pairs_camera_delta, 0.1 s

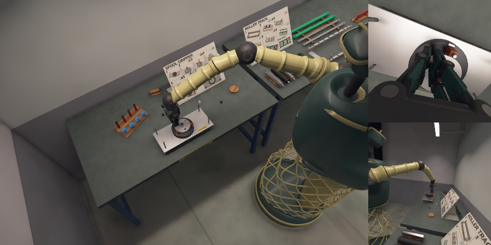R -60 -2 1610, 10 55 83, 83 -51 24, 8. Base. Camera 2289, -11 -55 -83

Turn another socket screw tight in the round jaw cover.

position x=+6 y=+0 z=+2 rotation rx=+2.9 ry=+13.8 rz=+20.2 grip=-7 | base forward=+0 left=+0 turn_left=+0.0
